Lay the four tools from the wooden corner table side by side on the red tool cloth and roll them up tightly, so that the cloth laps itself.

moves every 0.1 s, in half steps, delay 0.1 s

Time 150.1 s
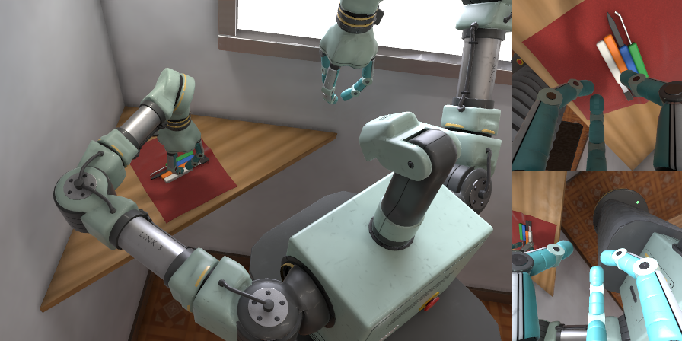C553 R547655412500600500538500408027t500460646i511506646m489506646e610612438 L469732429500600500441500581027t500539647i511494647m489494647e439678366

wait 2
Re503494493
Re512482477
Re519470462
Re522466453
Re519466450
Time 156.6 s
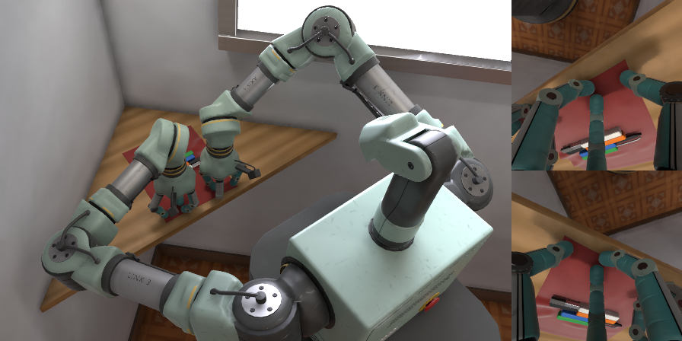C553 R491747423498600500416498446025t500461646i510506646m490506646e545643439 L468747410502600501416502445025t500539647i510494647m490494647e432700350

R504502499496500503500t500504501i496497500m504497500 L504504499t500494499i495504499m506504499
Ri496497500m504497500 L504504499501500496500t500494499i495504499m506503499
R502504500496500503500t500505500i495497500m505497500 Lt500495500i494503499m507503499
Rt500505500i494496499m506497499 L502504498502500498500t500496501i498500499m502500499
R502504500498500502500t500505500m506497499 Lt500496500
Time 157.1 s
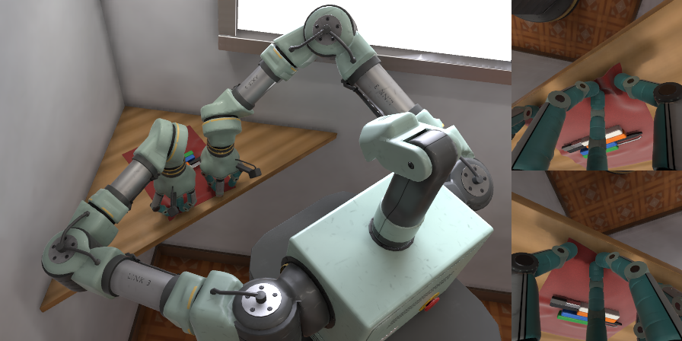C553 R491747423497600498416496446014t500467647i506503648m494502648e546644440 L468747410503600502417504445012t500531646i506498648m494498649e432701349

R504506499498500502500t500505500 L501506496500500498500t500495500
R504506499498500502500t500505500 L502506498500500498500t500495500
Rt500505500i494499498 Lt500495500
R506506499498500502500t500505500 L502504498502500498500t500495500
Rt500505500 Lt500496500
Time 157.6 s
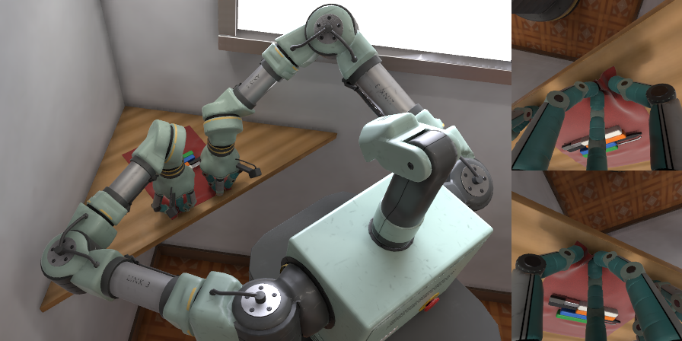C553 R491746423495600497416494446008t500475647i506501649m495500649e547644441 L468747410504600503416505445008t500523646i506497647m494497648e432701348

Rt500505500 Lt500496500
Rt500505500 L502504498500500498500t500496501
R506506501498500500500t500505500 Lt500496501
Rt500506500 L502504498500500498500t500496500
Rt500505500 L502504500502500498500t500495500
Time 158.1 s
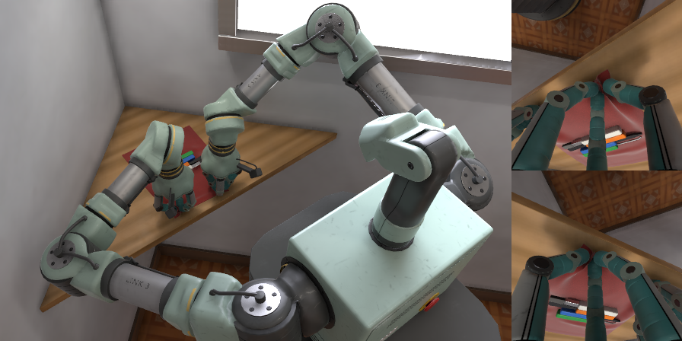C553 R491746423494600497416493446004t500482647i506501649m495500649e547644441 L468747410506600504417507445004t500516646i506497647m494497648e432702348

R504506499498500502500t500506500 Lt500495500
Rt500506500 Lt500496500
Rt500503499 Lt500499500i497502498m504502498
Rt500512493i480490487m519491487 Lt500489494i484510489m517510489
Rt500522486i468483474m531484474 Lt500479487i472517477m529517476
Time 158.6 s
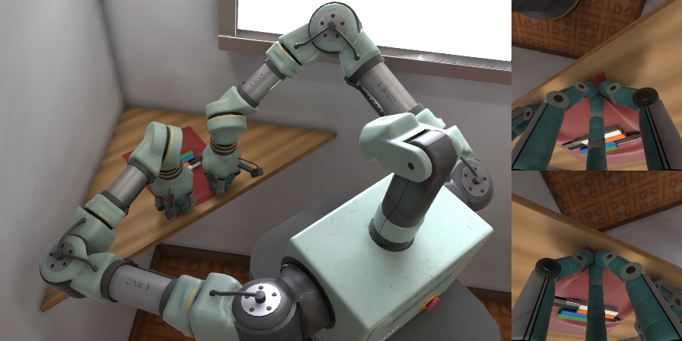C553 R491746423492600496416491446001t500487648i506502649m495501649e548644442 L468747410507600505417508445001t500512647i506496647m494497648e432702347

Rt500530480i462479462m538480462 Lt500473482i465520467m535520466
Li466520467m535520466
R504506499i462480463
R506506497t500529481 L503502495
R509504494 L505500493
R514502487 L508498486
R523498473501500496500 L514496475498500500500
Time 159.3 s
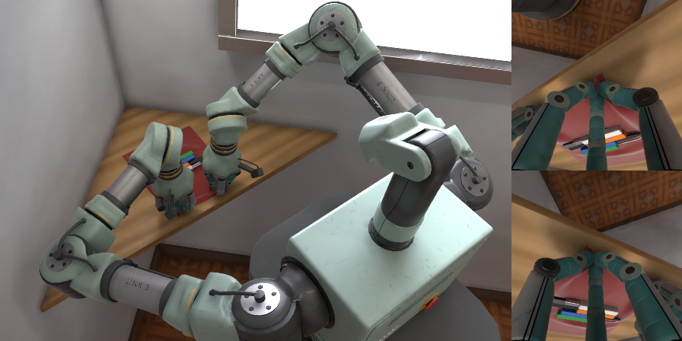C553 R491746423492600496416491446000t500488647i505501648m495501648e548644442 L468747410507600505417508446000t500511646i505497647m495497647e431702347

R533496459503500493500 L522492463496500503500
R539496446504500491500 L528492456495500505500
R538494444506498491500 L530492452495500507500
R532492453506498491500 L530492456495502507500
R521486470504500491500 L526490463495502507500
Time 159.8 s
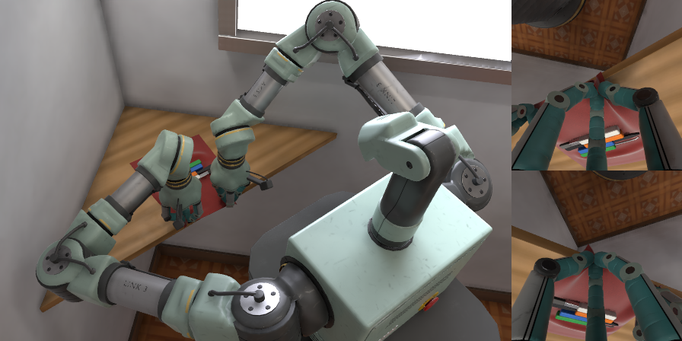C553 R498746413498600499416497445000t500487647i505501648m495501648e546639437 L473746401504600502416504445000t500511646i505497647m495497647e431702345

R503478495 L517486481
R490472520 L506484499497500505500
R479466539 L493478518
R474462546 L483474530
R472460548 L476470537
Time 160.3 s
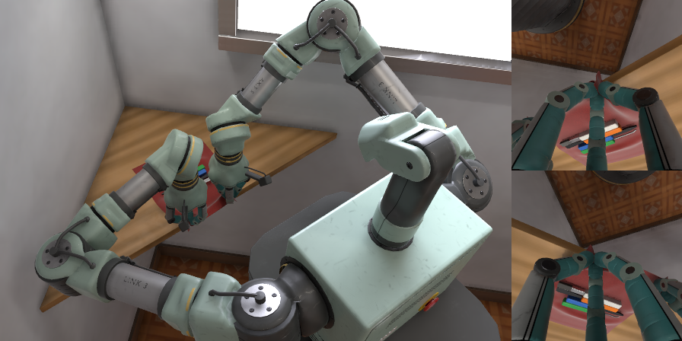C553 R497741415501600500416501446000t500487647i505501648m495501648e546636435 L474743399500600500416500446000t500511646i505497647m495497647e431699347

R470464548 L475470541
R469474551 L474472546
R467486553 L472480548
R470502555 L472490548
R471514552 L472500546
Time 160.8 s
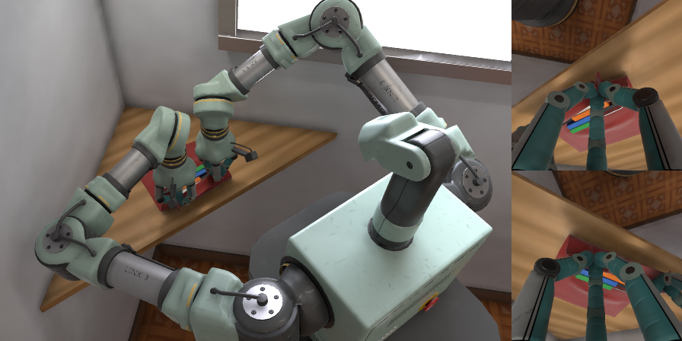C553 R489735427501600500416501446000t500487647i505501648m495501648e547638438 L468738409501600500416500446000t500511646i505497647m495497647e431693351

R476524543 L475510541
R478526537 L478516537
R485526527 L485520529
R488524523 L488518523
R493520516 L492514514
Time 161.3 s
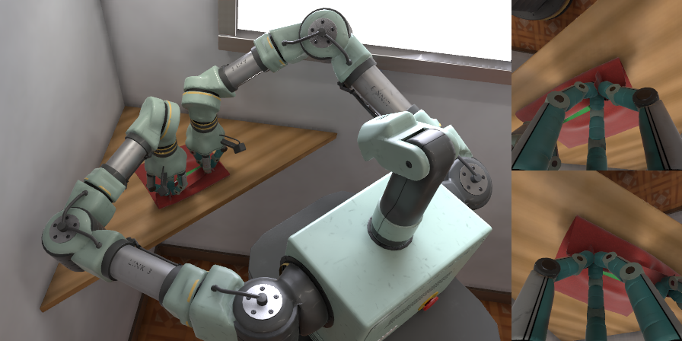C553 R483741436501600500416501446000t500487647i505501648m495501648e544647440 L462742418501600500416500446000t500511646i505497647m495497647e433693355

R496512511 L496510509
hold
R502500502500500502500
hold
hold
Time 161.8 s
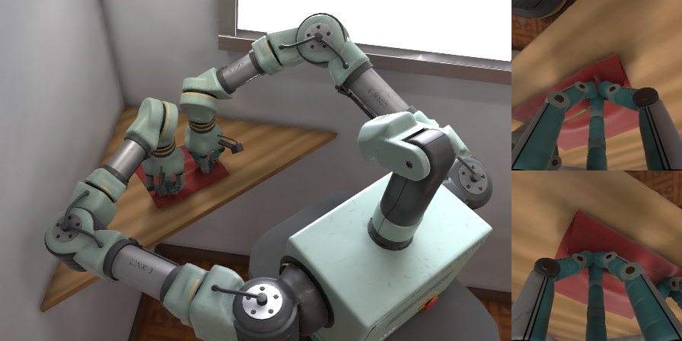C553 R482743438500600500416500445000t500487647i505501648m495501648e543649440 L461743420500600500416500446000t500511646i505497647m495497647e434694356

hold
R504500501t500523485i468484471m531484471 L500498498t500479487i472516475m529516474
R505498503t500507494i490496489m509496489 Lt500495495i492505491m509505490
R507498503t500490499i513509498m486510498 Lt500511500i513493499m488493498
R507498503t500486501i518512499m482512499 L500496498t500516501i518490500m482490500
R506498501t500483502i520512500m480512500e503512507 L499496496t500517503i521489502m480488502
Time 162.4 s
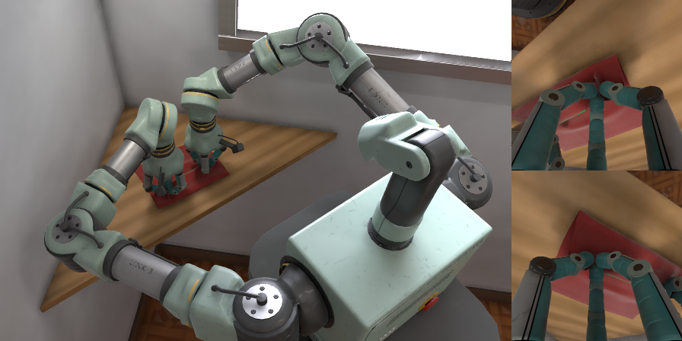C553 R482743438500600500416500445009t500484645i509505645m491505645e543649440 L461743420500600500416500446008t500516645i509495645m491495644e434694355

R506496501t500492501i511507501m489506501e504516511 L499496496t500508501i511494501m489493501
R508496500t500498500i504502500m496502500e507516513 L499498496t500501500i503498500m496498500
R508496500t500501500m500500501e504512509 L497498496i499500500
R509498502i499500500 L497498496m501500500
R505498505t500501500 L496498501
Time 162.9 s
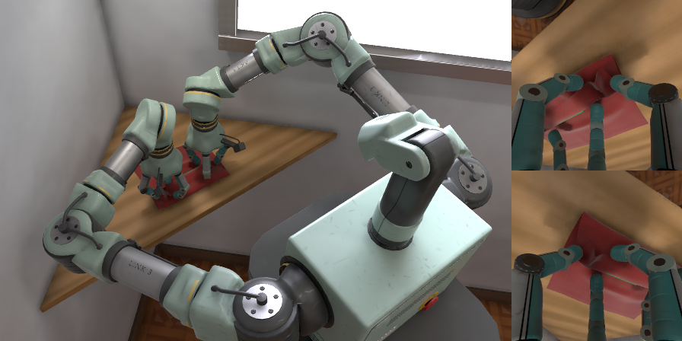C553 R483743439500600500416500446039t500473646i524514646m476514646e545650442 L460743419500600500416500446038t500527646i523487646m476487646e433694355

R500496508 L495496507
R496498513 L492496514
R493498516 L489496518
R492498520 L486498523
R490496522 L485498527
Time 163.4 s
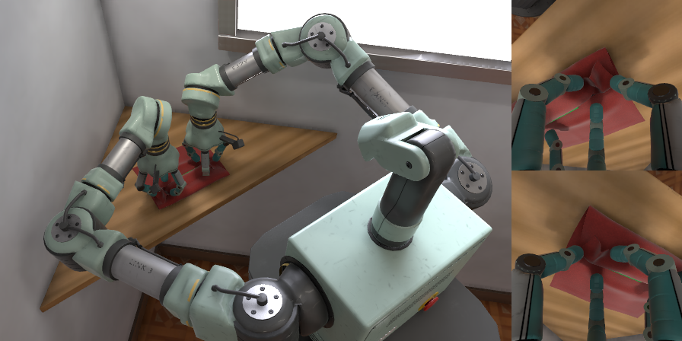C553 R482743441500600500416500445038t500473646i523514646m477513647e545651443 L457743421501600500416500446037t500527646i523487646m477486646e434694356

R488496525 L482498532
R485498527 L480496534
R483498528 L478494537
R481496530e484536499 L481492540
R480492532502500502500e488536500 L480488546502500502500
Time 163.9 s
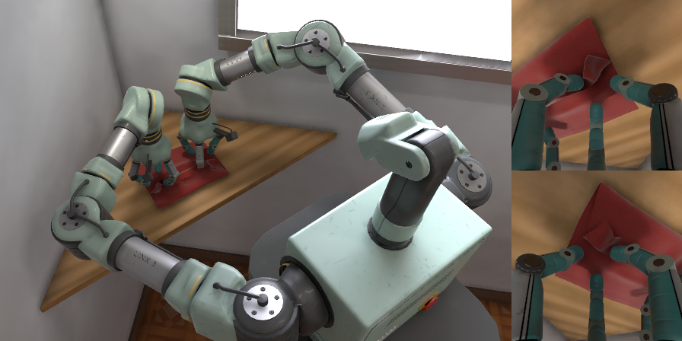C553 R478743447500600500416500445038t500473646i523514646m477513647e543654442 L452743429501600500416500446037t500527646i523487646m477486646e436692360

R480492532505500503500 L481488552505500503500
R476494533509500504500 L480494559509500506500
R473498531512500508500 L481502561514500510500
R477504527512500508500 L483506550514500510500
R483506519510500508500 L488508535510498508500
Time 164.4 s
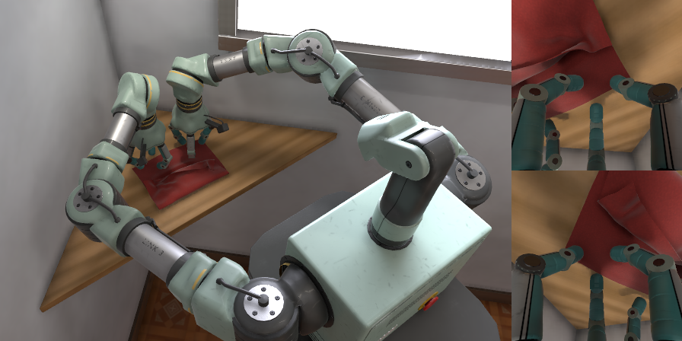C553 R472743455497600505416500445038t500473646i523514646m477513647e540659441 L447743442497600505416500446037t500527646i523487646m477486646e441690368

R492504510507500505500 L495506519
R499500504
L502498500
hold
hold
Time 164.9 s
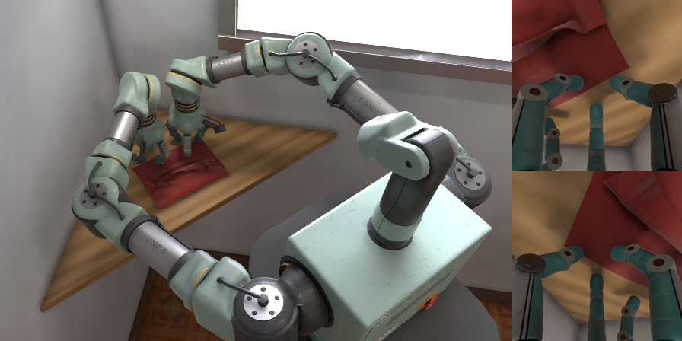C553 R470744457495599509416500445038t500473646i523514646m477513647e539661441 L446744445494599508416500445037t500527646i523487646m477486646e443691370

Lt500513500i492505501m508505501
Li493504501m507505501
Li492505501m507505501
Li492505499m508505499
hold
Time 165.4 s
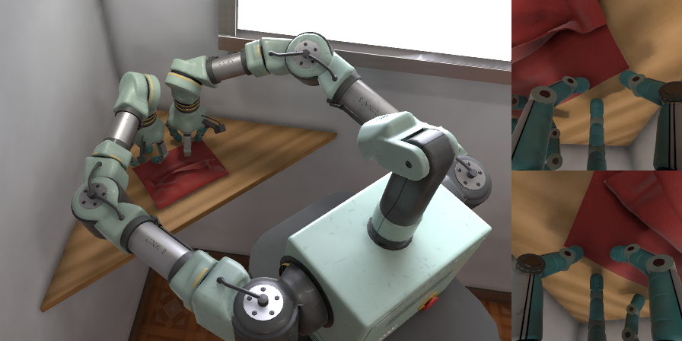C553 R470744457495599509416500445038t500473646i523514646m477513647e539661441 L446744445494599508416500445032t500539646i514492648m485492647e443691370

hold
Lm502501500
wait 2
Rt500487500i493495501m508496501
hold
Ri493495501m509495500
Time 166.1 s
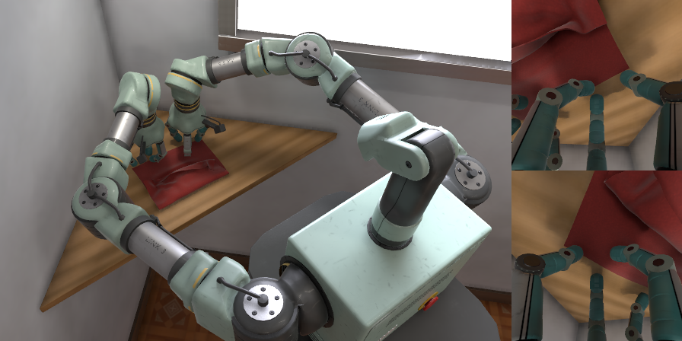C553 R470744457495599509416500445038t500470647i522513647m478513647e539661441 L446744445494599508416500445026t500539646i510494646m490494647e443691370

Ri491495499m509495499
Rm506496499
hold
Ri498499500
hold
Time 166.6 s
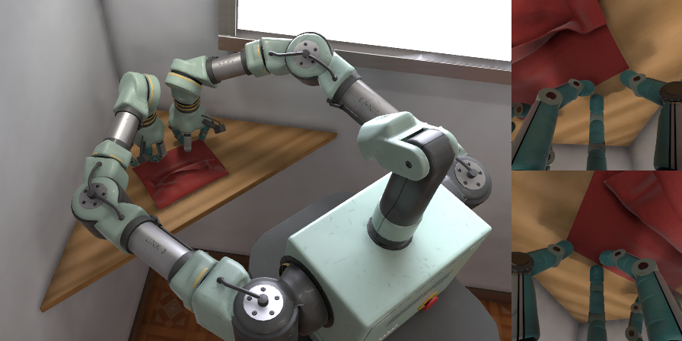C553 R470744457495599509416500445027t500460646i511506646m489506647e539661441 L446744445494599508416500445026t500539646i510494646m490494647e443691370

hold
R504500497499500504500 L504500497502500498500
R504504497496500509500 L503504495507502493500
R504510497496502509500 L503508493506502491500
R504512497497502507500 L503510493
R502510498 L506508497
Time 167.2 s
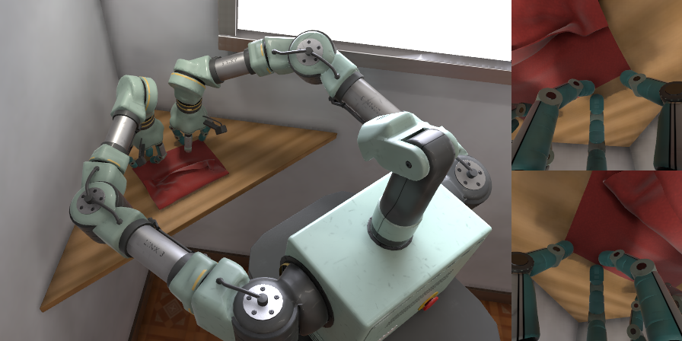C553 R470745457491599507416496446026t500461646i510506647m490506647e541661443 L446745445498599511416504446026t500539646i510494646m490494647e441693368

R502506500 L504508497
R502504500 L504506499
R504504497 L502504500
R504506497 L502506500
hold
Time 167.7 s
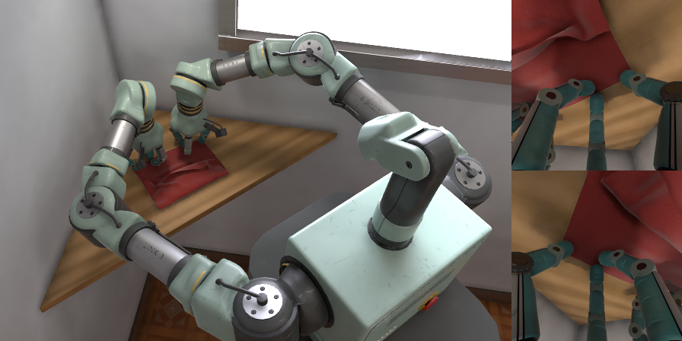C553 R470747457490599507416495446026t500461646i510506647m490506647e541662443 L446747445499599511416505446026t500539646i510494646m490494647e441694368

R502504498
L504504499t500500501
hold
Lt500500502
hold
hold
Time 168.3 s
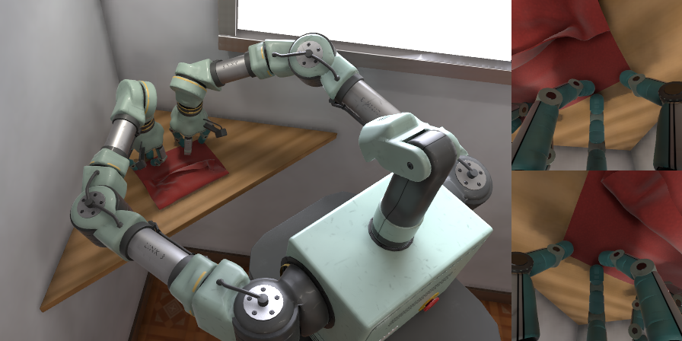C553 R470747457490599507416496446026t500461646i510506647m490506647e541663443 L446747445498599511416504446025t500539647i510494646m490494647e442694368

Lt500501500
Lt500501499
Rt500504501i495497500m505497500 L502506500502500498500t500493499i496502500m505503500
R504504497496500503500 Lt500495500
Ri495497500m505497500 L502504500503500495500i496502500m505503500
R504504497497500505500t500505500i494497499m506497499 L504504499t500495500i495503500m505503499
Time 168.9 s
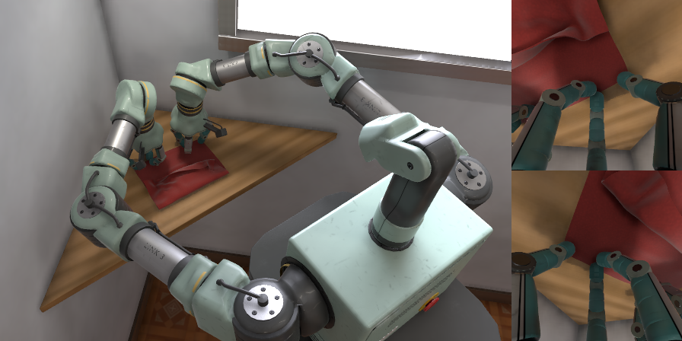C553 R470746457490599507416495446019t500463647i507503648m493503648e541663443 L446747445498599512416505446018t500535647i508496647m493497647e441695368

Rt500505500i494497499m506497499 Lm506503499
R502504498497500505500t500505500i494497499m507497499 L504504499501500496500t500495500i494503499m506503499
Rt500505500 L502504498503500495500t500495500i493503499
R502506500497500505500t500505500 Lt500495500i494502499
Rt500505500 Lt500495500
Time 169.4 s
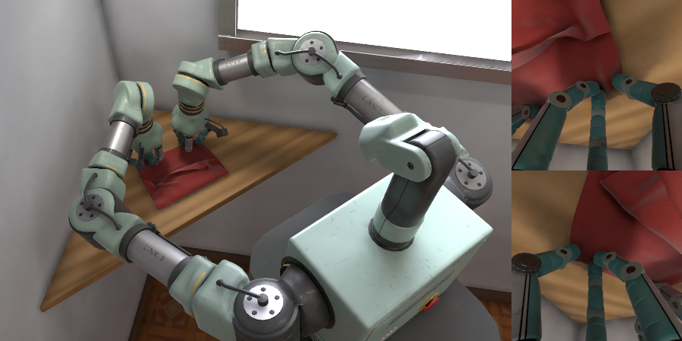C553 R470746457488599505416493446012t500470647i505501649m494501649e542663444 L446747445501599513416508446011t500529646i505499648m493499649e441695367

R504506501496498503500t500505500 L500506498502500498500t500495500
Rt500505500 Lt500495500
R504506501498500502500t500505500 L498506498502500498500t500495500
R504506499498500502500t500505500 L500506498502500498500t500495500
R504506499498500502500t500505500 Lt500495500
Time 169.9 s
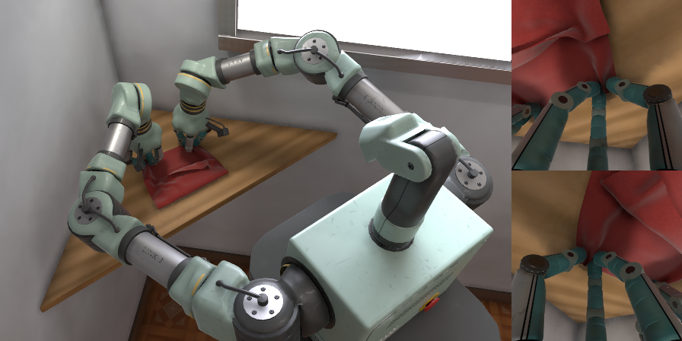C553 R470746457486599504416490446007t500478646i505501649m494501649e543663445 L446747445503599515416510446006t500521647i505499649m493499649e441696366

R504506501498500502500t500505500 L500506500502500498500t500495500
R504506501498500502500t500505500 L500506500t500495500
R504506501498500502500t500505500 L500506500501500496500t500494500
R504506499498500502500t500505500 Lt500498500
R504506499498500502500t500505500 Lt500490495i482509488m521509487
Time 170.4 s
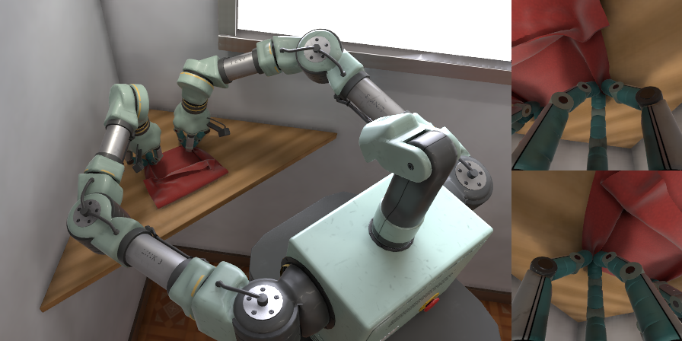C553 R470746457484599502417487446001t500486647i505501649m493501650e545663447 L446747445505599516417513446002t500515647i505499649m493499650e440696365

R504506499498500502500t500505500 L500506498502500498500t500480488i470516475m533516474
R502506500498500502500t500504500 Lt500473482i463520463m539520462
Rt500511494i481491488m520491487
Rt500521487i470484475m531483474 Li463520464
Rt500528480i462479462m539479461
hold
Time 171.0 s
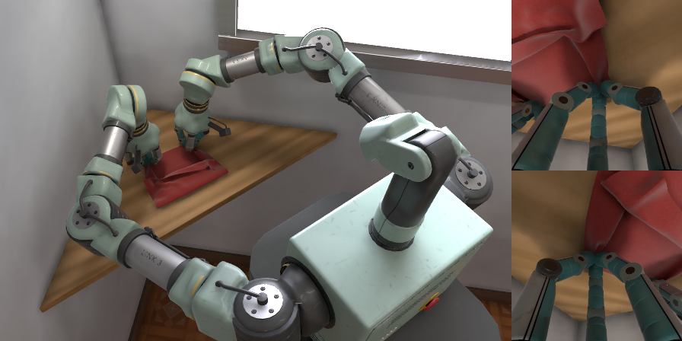C553 R470746457482598501417486446000t500489647i505501649m494501649e546663447 L446747445506598517417514447000t500513646i504499648m494500649e440697365

Rt500525482i463480463
Rt500519488i468483471m533483470
Rt500487501i501503499m500504499
Ri507506501m494507501
Rt500485502m494507501
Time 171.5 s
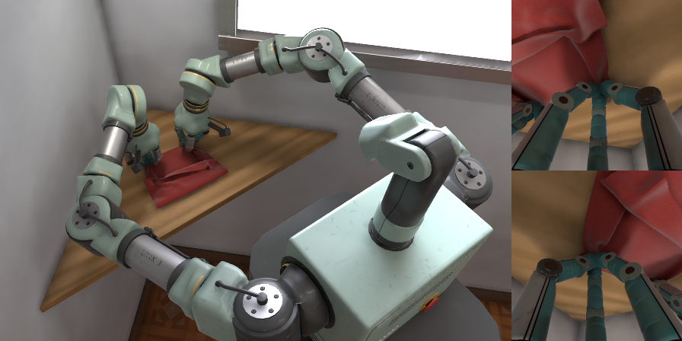C553 R470747457482598502417486446000t500491644i504500648m494500649e546663447 L446747445506598517417514447000t500513646i504499648m494500649e440697365

Rt500482502i506506500m496505499
Rt500481502i507506500m499502498
Rt500482502i507505500
Rt500478501i502501499
R506506501t500476502i498498500
